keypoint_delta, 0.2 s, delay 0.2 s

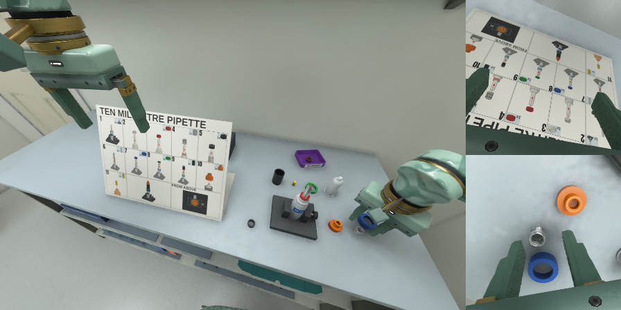R 352 424 167, 0 100 0, -63 0 78, 40. L -228 164 252, 0 100 0, -99 0 11, 110. Base. Camera 484, 0 70 71, 100 0 0

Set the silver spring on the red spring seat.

R510515497502499500502500500 L500500500
